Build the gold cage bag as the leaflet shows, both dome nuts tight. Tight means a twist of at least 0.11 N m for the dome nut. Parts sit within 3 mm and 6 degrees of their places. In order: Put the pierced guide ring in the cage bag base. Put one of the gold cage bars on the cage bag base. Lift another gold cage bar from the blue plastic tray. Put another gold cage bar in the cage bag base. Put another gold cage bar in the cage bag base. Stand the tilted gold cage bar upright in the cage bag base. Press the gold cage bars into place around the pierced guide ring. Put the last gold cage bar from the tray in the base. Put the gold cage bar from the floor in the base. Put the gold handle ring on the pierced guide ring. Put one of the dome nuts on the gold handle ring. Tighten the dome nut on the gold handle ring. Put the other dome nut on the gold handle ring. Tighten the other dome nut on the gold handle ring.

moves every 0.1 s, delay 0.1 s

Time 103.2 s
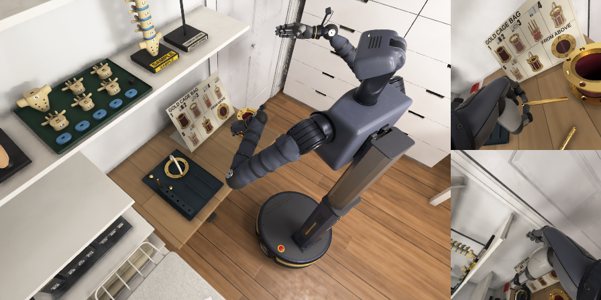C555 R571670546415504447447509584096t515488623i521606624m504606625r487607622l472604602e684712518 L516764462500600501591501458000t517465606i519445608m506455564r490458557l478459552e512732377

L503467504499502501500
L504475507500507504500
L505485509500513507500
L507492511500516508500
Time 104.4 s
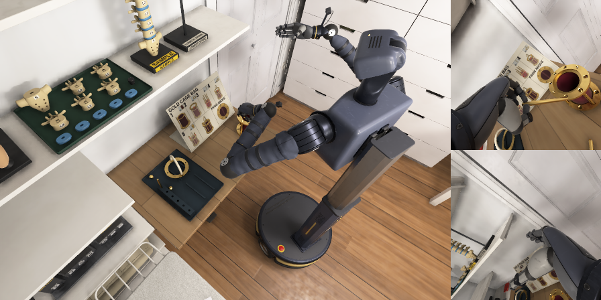C555 R571670546415504447447509584096t515488623i521606624m504606625r487607622l472604602e684712518 L523746476474596508553521418000t517465606i519445608m506455564r490458557l478459552e506726386

L509498512501516508500e493492501
L509497512501517508500
L509497512501517508500
L509497512501517509500
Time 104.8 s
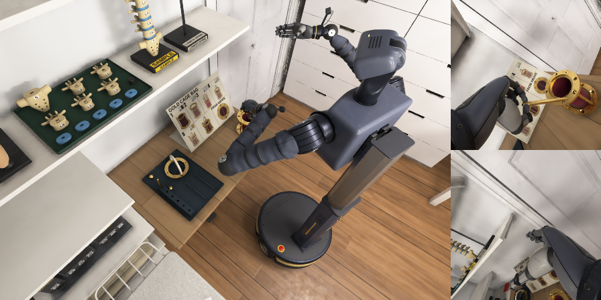C555 R571670546415504447447509584096t515488623i521606624m504606625r487607622l472604602e684712518 L526745481465592515529526408000t517465606i519445608m506455564r490458557l478459552e503723387

L509497512501517509500
L510498511500517508500
L510498511500517508500
L510498511501517508500
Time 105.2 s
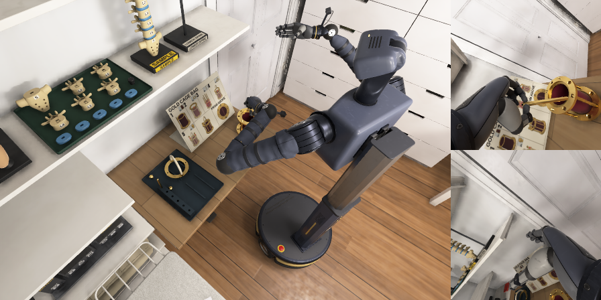C555 R571670546415504447447509584096t515488623i521606624m504606625r487607622l472604602e684712518 L530744487458587525501528404000t517465606i519445608m506455564r490458557l478459552e502720388

L510497511501517508500
L510497511500517508500
L509497511500517508500
L509498510501517508500
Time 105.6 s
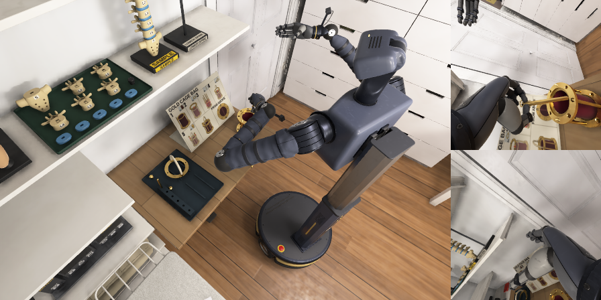C555 R571670546415504447447508584096t515488623i521606624m504606625r487607622l472604602e684712518 L534743492455582536474527407000t517465606i519445608m506455564r490458557l478459552e500717390

L509498510501517508500
L510498510501517508500e493486507
L510497511501517508500
L511497511500517508500
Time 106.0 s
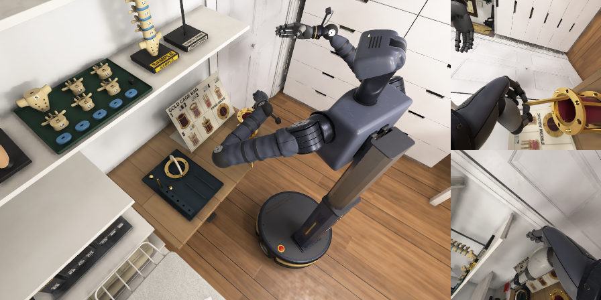C555 R571670546415504447447509584096t515488623i521606624m504606625r487607622l472604602e684712518 L538742497455576548449522417000t517465606i519445608m506455564r490458557l478459552e497713392

L511497511500517508500
L511497511501517509500
L510498510501516508500t501496498i500504498
L509498508500514507500
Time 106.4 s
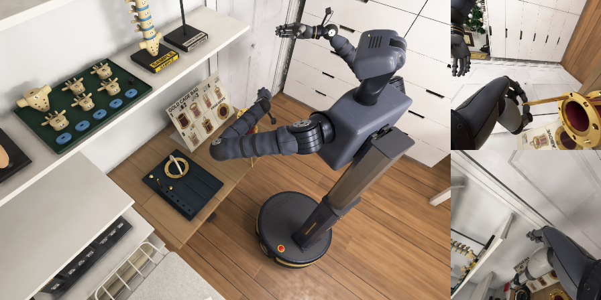C555 R571670546415504447447509584096t515488623i521606624m504606625r487607622l472604602e684712518 L543740503459570559427514433000t517465606i519445608m506455564r490458557l478459552e495707396

L506500506500510505500
L503503504500506502500
L501506501
L501507500
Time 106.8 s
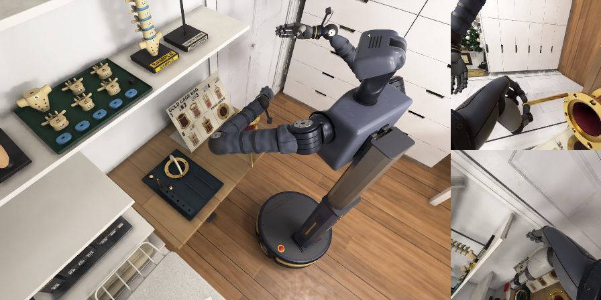C555 R571670546415504447447509584096t515488623i521606624m504606625r487607622l472604602e684712518 L545741506463567565417508445000t518465606i519445608m506455564r490458557l478459552e494703400

L501508499
hold
hold
hold
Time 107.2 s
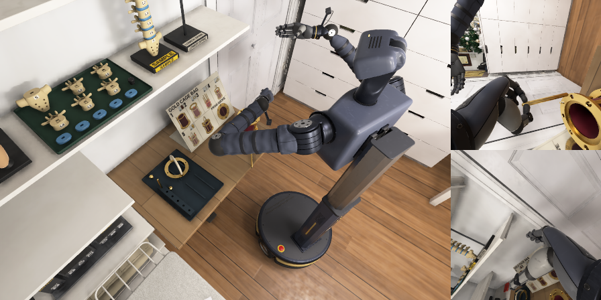C555 R571670546415504447447509584096t515488623i521606624m504606625r487607622l472604602e684712518 L546743506464567565417508445000t518465606i519445608m506455564r490458557l478459552e494705400

L500501501500500503500
L500502501500500506500
L500503501500500505500
L500504501500500503500
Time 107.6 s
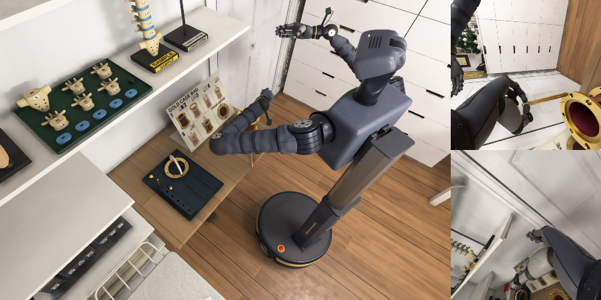C555 R571670546415504447447509584096t515488623i521606624m504606625r487607622l472604602e684712518 L546744506461565565416505445000t518465606i519445608m506455564r490458557l478459552e494705401

hold
hold
L500500499
hold
hold
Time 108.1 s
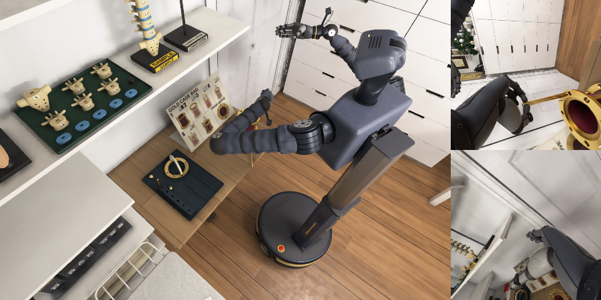C555 R571670546415504447447509584096t515488623i521606624m504606625r487607622l472604602e684712518 L545745506459565565416502445000t518465606i519445608m506455564r490458557l478459552e495706401

hold
L500502500
L500504500
L500505500
L500504500
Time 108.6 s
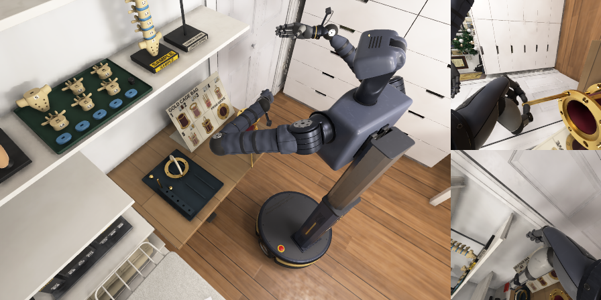C555 R571670546415504447447509584096t515488623i521606624m504606625r487607622l472604602e684712518 L545746506459565565416502445000t518465606i519445608m506455564r490458557l478459552e495706401

L500504500
L501504500
hold
L500501500
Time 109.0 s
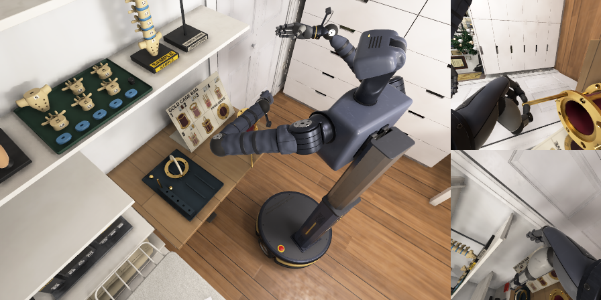C555 R571670546415504447447509584096t515488623i521606624m504606625r487607622l472604602e684712518 L545748507459565565416502445000t518465606i519445608m506455564r490458557l478459552e495707401

hold
hold
L500511500
L500523500500500499500t500497499
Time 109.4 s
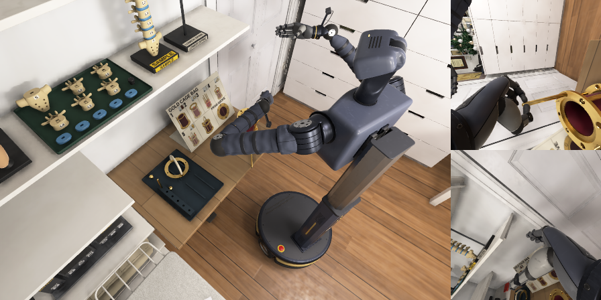C555 R571670546415504447447509584096t515488623i521606624m504606625r487607622l472604602e684712518 L545748507459564565416502445000t518465606i519445608m506455564r490458557l478459552e495707401

L500533499m500500501r499500501
L500536499t500498499i501503498m500500502l501501501
L501531499500501500500
L501522500r500501501
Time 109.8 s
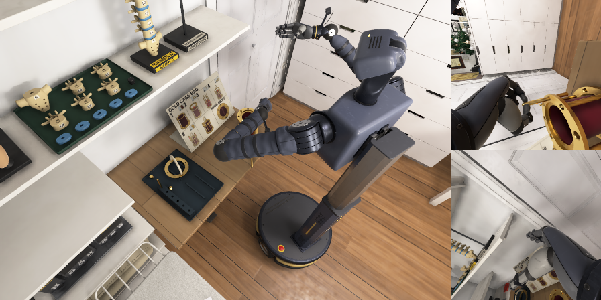C555 R571670546415504447447509584096t515488623i521606624m504606625r487607622l472604602e684712518 L545762506460565565416503445000t518465606i519445608m506456566r490458558l479459553e499714399

L500516500m500501501r500501501l500500501
L500513499
hold
L500502500m500500501r500500501
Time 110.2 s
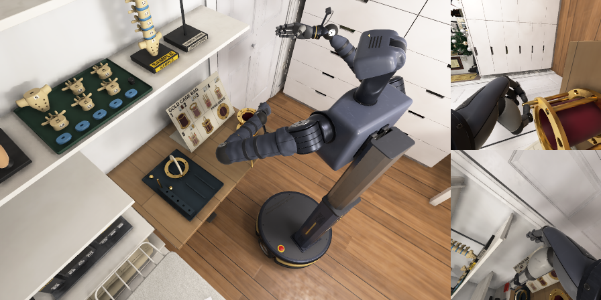C555 R571670546415504447447509584096t515488623i521606624m504606625r487607622l472604602e684712518 L546769506461565565416503446000t518465606i519445608m506456567r490459559l478460554e501718399

hold
hold
Li500502499
Lt500499500i500501500
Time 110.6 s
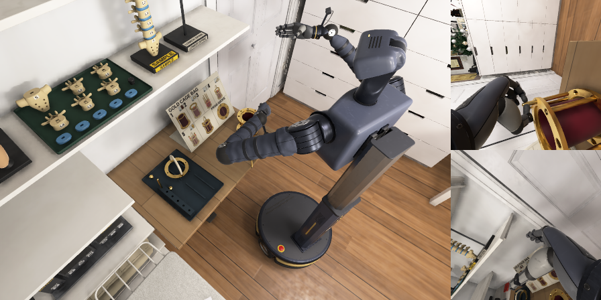C555 R571670546415504447447509584096t515488623i521606624m504606625r487607622l472604602e684712518 L546769507461565565416503446000t518465606i519445608m506456568r490459560l478459554e501719398

Lt500501500i500499500
Lt500503500i500498500
Lt500504501i500496499
Lt500507502i499491500m500500502r500500502l500500501
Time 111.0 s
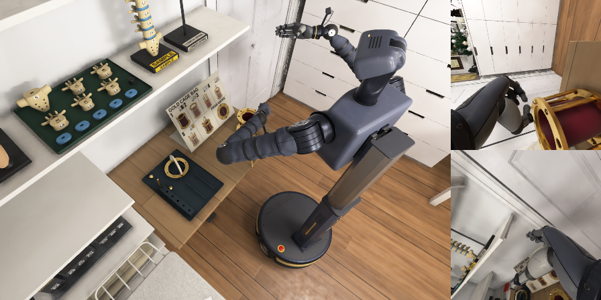C555 R571670546415504447447509584096t515488623i521606624m504606625r487607622l472604602e684712518 L546769506461565565416503446002t518467606i519443608m506456568r490459560l478459554e501719398

Lt500503500m500500504r500501503l500500502
Li499495500m500500505r500502503l500500503
L500498499m500500504r500501503l500500502
L500490496l500500502
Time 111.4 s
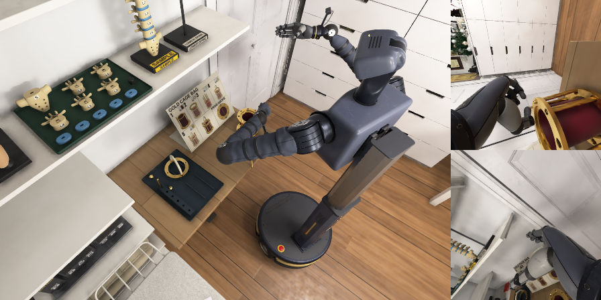C555 R571670546415504447447509584096t515488623i521606624m504606625r487607622l472604602e684712518 L546769506461565565416503446010t518471607i518435608m506456572r490460563l478460557e501719399

L499483493500498499500r500500502
L499491488501489495500m500500501r500500502
L499503483502479490500e518530475
L498511477503473487500l501501501e527538468
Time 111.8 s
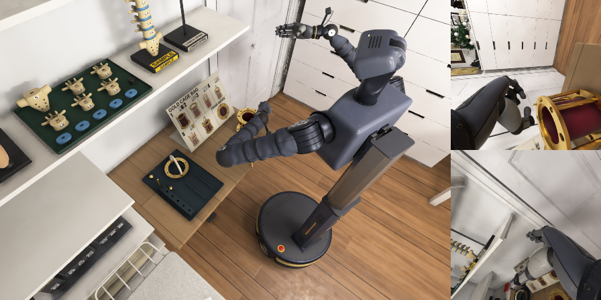C555 R571670546415504447447509584096t515488623i521606624m504606625r487607622l472604602e684712518 L545765503457567561422508437010t518470606i518435608m506456574r490460566l478460558e501719395

L497513474503471487500e531537466
L497515473503471487500e534534467
L497515473503471488500e535530470
L496515473503472488500e535526473
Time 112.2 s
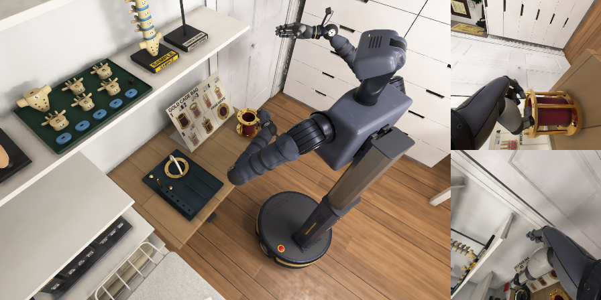C555 R571670546416504447447508584096t515488623i521606624m504606625r487607622l472604602e684712518 L544771491449574545457524413010t518470606i518435608m506456574r490460566l479460559e514734382

L496515473503472488500e535522475
L496515473503471488500e535519478
L496515473503471487500
L495516473503472487500
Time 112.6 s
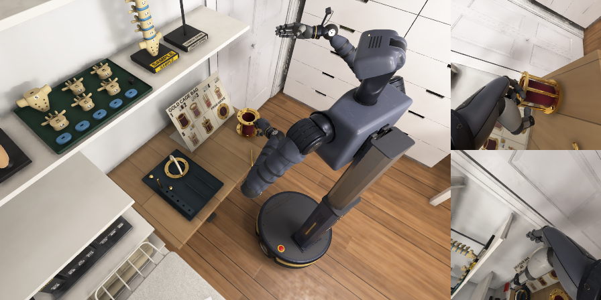C555 R571670546416504447447509584096t515488623i521606624m504606625r487607622l472604602e684712518 L542778479449581527501532405010t518470606i518435608m506456574r490460566l479460559e528743372

L495516473503472488500
L495516473502472488500
L495515473502471487500e530508489
L495515473502471487500e528506490
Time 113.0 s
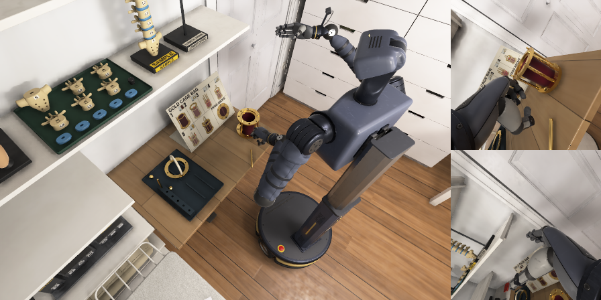C555 R571670546416504447447509584096t515488623i521606624m504606625r487607622l472604602e684712518 L541784467457590512544532416010t518470606i518435608m506456574r490460566l479460559e542748364

L495515473503472488500e528505490
L495515472503472488500e527504490
L494515472502472487500
L494515472502472487500
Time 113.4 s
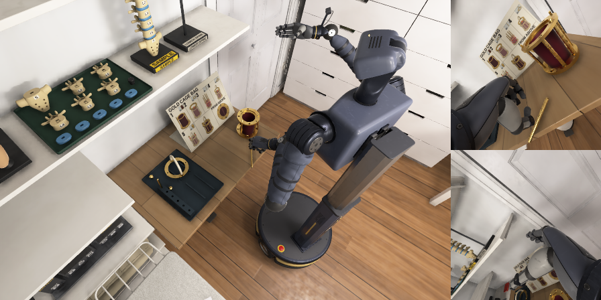C555 R571670546415504447447509584096t515488623i521606624m504606625r487607622l472604602e684712518 L539791454473596502580524444010t518470606i518435608m506456574r490460566l479460559e554750360

L494515472502473487500
L494515472502473488500
L494514474502474488500
L495512478502479490500e514499495
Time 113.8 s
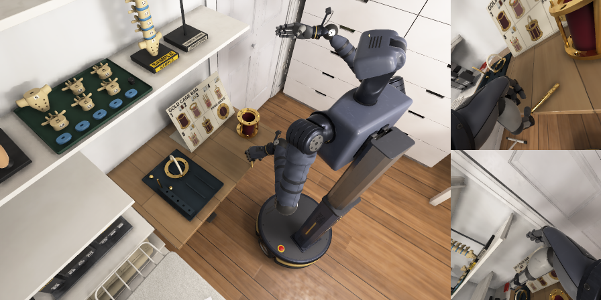C555 R571670546415504447447509584096t515488623i521606624m504606625r487607622l472604602e684712518 L538798442492600499598508481010t518470606i518435608m506456574r490460566l479460559e564750357

L497508485501485494500e508499497
L499504492500492497500
hold
hold
